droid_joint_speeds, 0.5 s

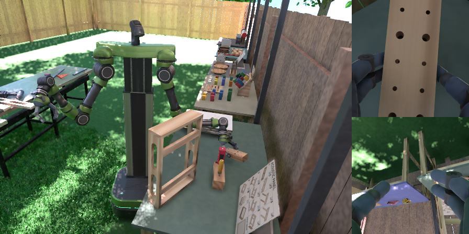R joints 53 27 129 38 -108 -153, 451 -474 1168, 39 41 -82, -77 63 -5, 55, tips 0 -37 145, 12 35 146, -12 36 147. L joints 78 12 88 50 -93 35, 327 730 862, 48 53 -70, 60 -78 -18, 53, tips 0 35 144, 12 -36 146, -12 -36 146. Torso joints 628. Base. Camera 1721 216 1867, -89 5 -46, 3 100 6

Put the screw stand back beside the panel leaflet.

[0.00, 0.00, 0.00, 0.00, 0.00, 0.00, 0.56, 0.000, 0.000, 0.000, 0.000, 0.000, 0.000, 0.000, 0.000, 0.000, -0.26, 0.14, -0.18, -0.15, 0.36, 0.84, 0.69, 0.000, 0.000, 0.000, 0.000, 0.000, 0.000, 0.000, 0.000, 0.000, 0.000, 0.000, 0.000, 0.000]
